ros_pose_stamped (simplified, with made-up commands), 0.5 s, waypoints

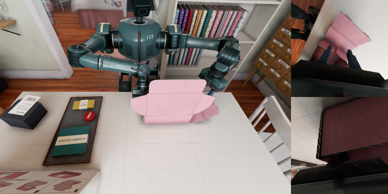R 493 22 27, 55 1 -83, 0 100 1, 11. L 462 308 122, 0 -12 -99, 90 43 -5, 49. Base. Camera 902 3 584, -67 4 -74, 3 100 3
right_pose: {position: {x: 0.4926, y: 0.0219, z: 0.0266}, orientation: {x: 0.001, y: 0.957, z: 0.003, w: 0.288}}
right_gripper: {position: 0.0107}
left_pose: {position: {x: 0.4618, y: 0.3083, z: 0.1220}, orientation: {x: 0.532, y: 0.845, z: -0.052, w: 0.031}}
left_gripper: {position: 0.0488}
base: {forward: 0.0000, left: 0.0000, turn_left: 0.000}

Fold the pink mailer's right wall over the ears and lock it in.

right_pose: {position: {x: 0.4918, y: 0.0218, z: 0.0202}, orientation: {x: -0.001, y: 0.955, z: 0.001, w: 0.297}}
right_gripper: {position: 0.0093}
left_pose: {position: {x: 0.4612, y: 0.3747, z: 0.1188}, orientation: {x: 0.275, y: 0.952, z: -0.118, w: 0.064}}
left_gripper: {position: 0.0427}
base: {forward: 0.0005, left: 0.0005, turn_left: 0.000}
